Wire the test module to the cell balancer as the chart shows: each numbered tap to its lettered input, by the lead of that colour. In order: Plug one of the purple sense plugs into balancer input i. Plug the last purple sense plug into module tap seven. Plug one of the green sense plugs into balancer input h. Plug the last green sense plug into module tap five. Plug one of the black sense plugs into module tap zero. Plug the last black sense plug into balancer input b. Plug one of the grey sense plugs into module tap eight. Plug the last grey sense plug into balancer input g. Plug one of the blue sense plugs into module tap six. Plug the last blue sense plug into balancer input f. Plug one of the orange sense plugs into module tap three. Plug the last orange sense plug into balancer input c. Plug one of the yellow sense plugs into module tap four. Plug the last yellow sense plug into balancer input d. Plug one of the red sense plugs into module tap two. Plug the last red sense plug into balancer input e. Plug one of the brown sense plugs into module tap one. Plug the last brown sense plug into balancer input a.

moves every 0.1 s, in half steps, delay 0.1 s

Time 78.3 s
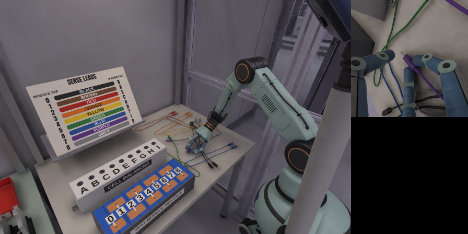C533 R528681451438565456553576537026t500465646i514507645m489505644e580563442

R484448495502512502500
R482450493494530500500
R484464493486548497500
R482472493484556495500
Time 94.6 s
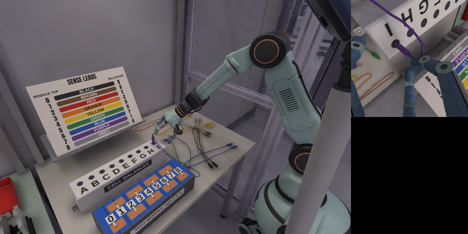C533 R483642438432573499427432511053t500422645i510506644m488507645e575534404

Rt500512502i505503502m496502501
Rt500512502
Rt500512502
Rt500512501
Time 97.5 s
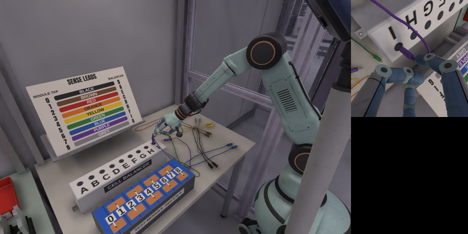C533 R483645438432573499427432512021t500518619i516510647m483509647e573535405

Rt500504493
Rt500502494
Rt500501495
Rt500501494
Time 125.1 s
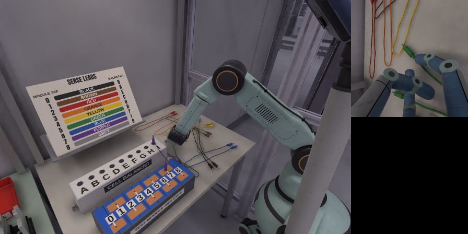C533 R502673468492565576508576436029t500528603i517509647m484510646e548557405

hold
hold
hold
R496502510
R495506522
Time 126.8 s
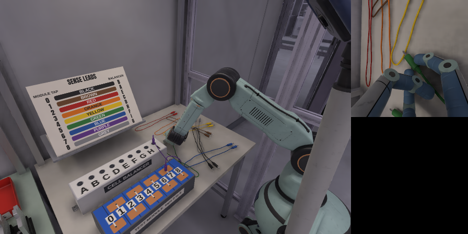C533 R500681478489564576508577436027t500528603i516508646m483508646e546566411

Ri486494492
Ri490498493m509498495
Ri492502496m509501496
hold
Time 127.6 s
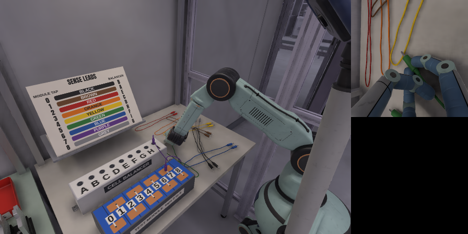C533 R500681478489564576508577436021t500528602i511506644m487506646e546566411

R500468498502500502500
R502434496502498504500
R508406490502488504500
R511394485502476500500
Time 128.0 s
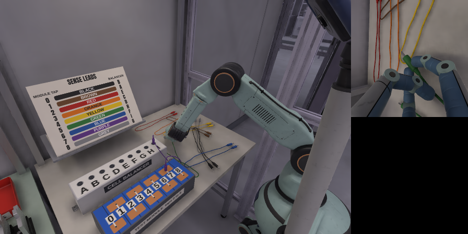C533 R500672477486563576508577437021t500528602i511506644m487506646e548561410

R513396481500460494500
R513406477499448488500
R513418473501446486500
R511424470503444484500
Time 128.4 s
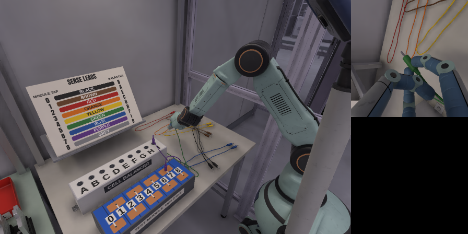C533 R502650472466564569532577444021t500528602i511506644m487506646e564541405

R507430468505446484500
R507432466501448484500
R504426458480458491500
R500418446458466496500
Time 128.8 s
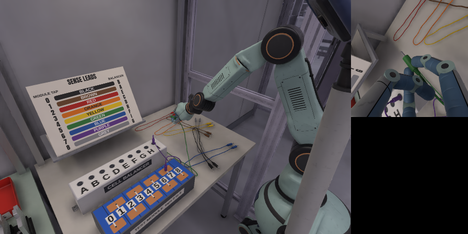C533 R503635464450569553559572463021t500528602i511506644m487506646e580529399

R493424442460466494500
R490436444471460487500
R484452451489454480500
R480466457505448478500
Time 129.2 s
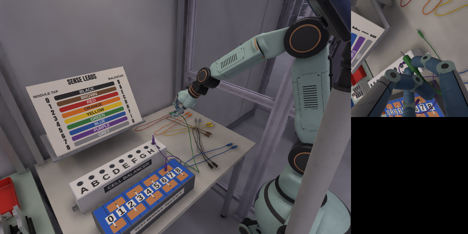C533 R502620451446582520574558465021t500528602i511506644m487506646e593522393

R476474459511448477500
R474478459513448475500
R470486461515450475500
R466492461517450473500
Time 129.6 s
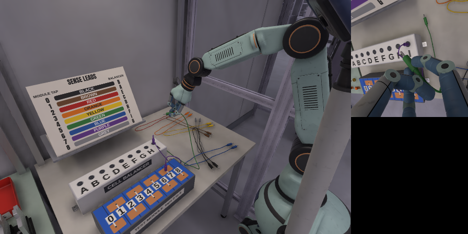C533 R498615441456589509590544503021t500528602i511506644m487506646e591522392

R462496464517452471500
R458502464519452471500
R455512468519454469500
R455518470521456467500
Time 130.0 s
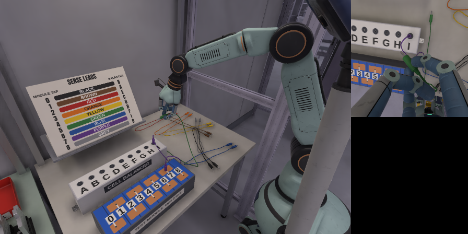C533 R490615433474596508589521540021t500528602i511506644m487506646e582526393

R453526474522458465500
R453532478524460465500
R451540484526464463500
R453548486528466461500
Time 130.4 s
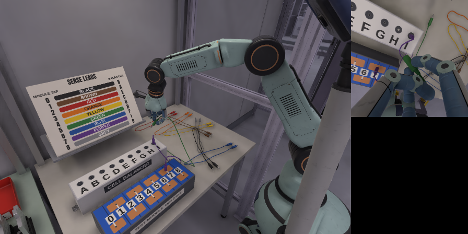C533 R480621429496598520573489567021t500528602i511506644m487506646e565535392

R456556490530470459500
R458564494532472459500
R462578498536476458500
R470584499536482458500
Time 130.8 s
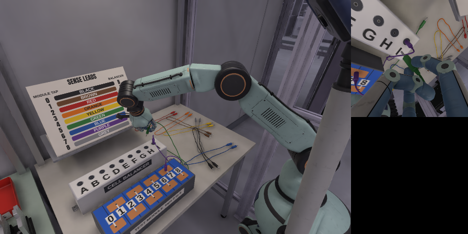C533 R471633428519588543548454574021t500528602i511506644m487506646e545554388

R480580501527488467500
R490564502517494479500
R498536502510496490500
hold
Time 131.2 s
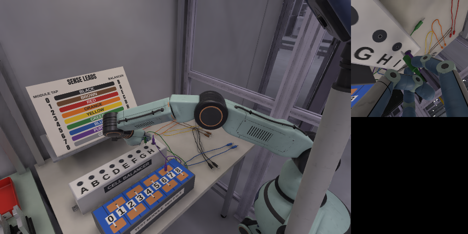C533 R468648429533574559530433567021t500528602i511506644m487506646e531577383

R500502500
hold
hold
hold
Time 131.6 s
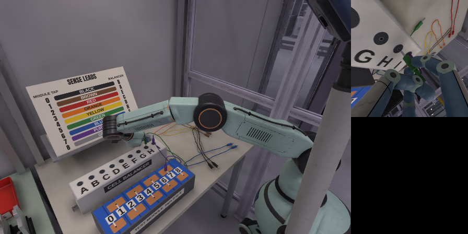C533 R468648429533573560529432567021t500528602i511506644m487506646e530579383

hold
R502504498502498498500
R502508496502496494500
R500508498
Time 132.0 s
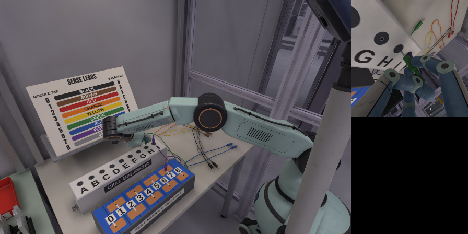C533 R468649429533572561528431567021t500528602i511506644m487506646e530579383

R500508500
R502510500
R500512500
R500514500
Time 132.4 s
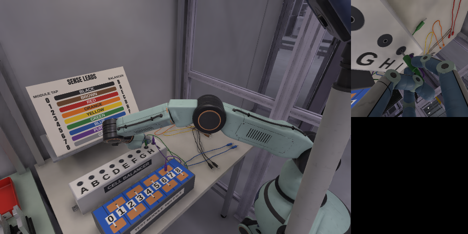C533 R468651429534572561526431567021t500528602i511506644m487506646e530580382

R500516500
R500518500
R500520498
R500518498
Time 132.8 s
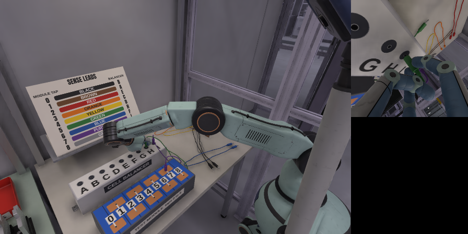C533 R468654428534572561527431567022t500528602i511507645m487507646e529582382

R500516500
R500512502
hold
R502498504
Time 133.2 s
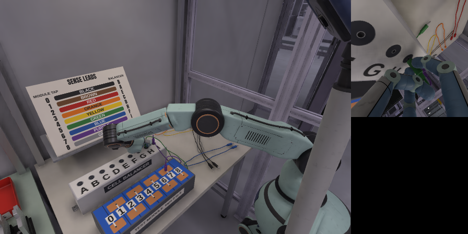C533 R468656428533572561527431567020t500528602i510507644m488507645e529583382

R502490504
R502492504
hold
hold
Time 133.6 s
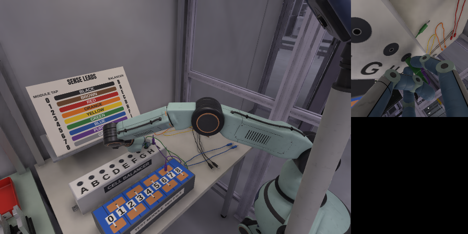C533 R468655428534572561526431567019t500528602i511504644m489504645e529583382

Ri507504499m492504500
Rm493504499
Rt500500501m493504499
Ri507505501m495504500
Ri502502502m499502502
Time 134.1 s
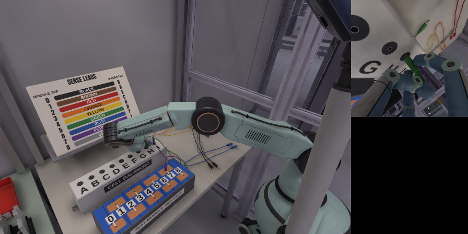C533 R468655429534572561527431567028t500528602i517508643m482508644e529582383

Rt500500498i500501503m501501503
Rt500499497i498500502m503500502
Ri498500502
hold
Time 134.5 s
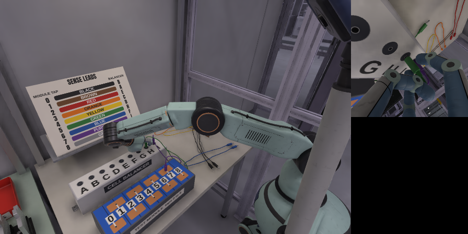C533 R468655429534572561526431567030t500528600i518510646m482509646e529582382

hold
R500490500t500500501
R502482500t500501501
R502478502t500501502
R502482502t500501502
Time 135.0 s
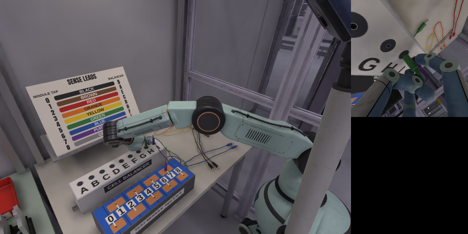C533 R468653429534572561527431567028t500528601i517510647m483509646e530581382

R500490500
R500496500
hold
hold
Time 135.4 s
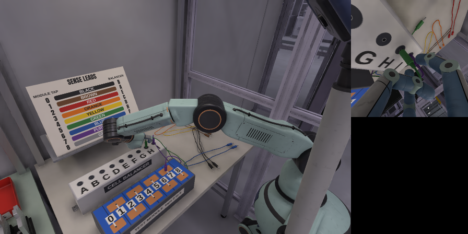C533 R469650429534572561526431567029t500529602i517510647m483509646e530580383

Ri493496500m507496501
Ri485492492m515492492
Ri485492492m515492492
Ri486492491m514492491
Ri485493490m515494490
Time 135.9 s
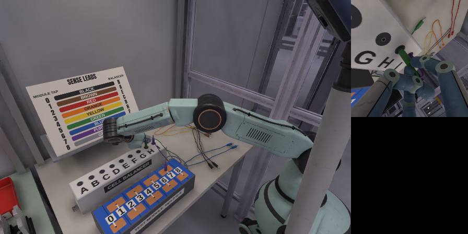C533 R469650429534572561526431567017t500529603i510504644m491504644e530579383

Ri485495490m515495490
Rt500499498i485496491
Rt500499497m515497491
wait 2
R500506500
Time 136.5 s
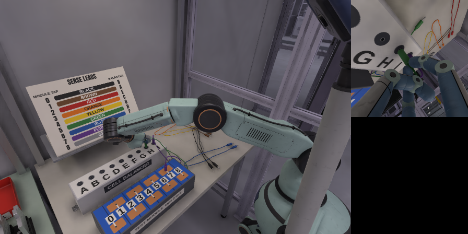C533 R469650429534572561527431567014t500528600i509502643m492502643e530579383

R500512500
R500520500
R500526500
R500524500
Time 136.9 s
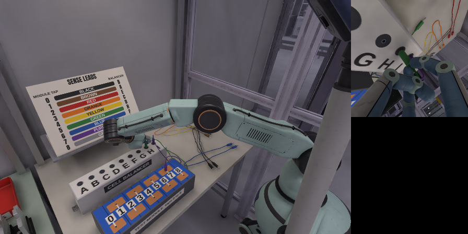C533 R469651429533572561527431567015t500528600i509504643m492503643e530580383

hold
R502506502
R502496502t500500499
R500496502
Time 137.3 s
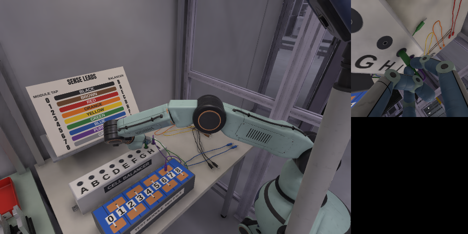C533 R469652429533572561527431567015t500528600i509504643m492503643e530580383

R500498500
Rt500500501i485497492
Rt500500502m515498492
Ri502502499m496503500
Rt500501502i507504499m493504499
Rt500501502i507504499m493504499
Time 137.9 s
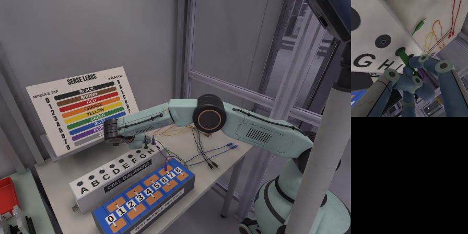C533 R469651429534572561527431567015t500528600i510503643m491502642e530580383

Ri507504499m493504499
Rt500499498i506504502m494505503
Ri502503504m498503504
Ri498501503m501501503
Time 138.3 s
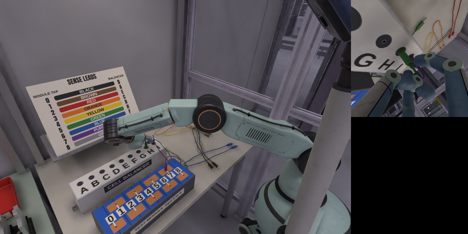C533 R469651429534572561526431567028t500528602i517508642m483507642e530580383

Ri498500503m501501503
Rm501501502
Rt500500501
Rt500501501
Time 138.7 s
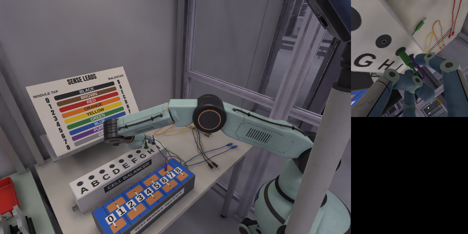C533 R469651429534572561526431567028t500528601i517509646m483510647e530580383

Rt500501502
Rt500501502
R500496502
R504480504498500502500
R510466510490502506500
R517470523470506511500
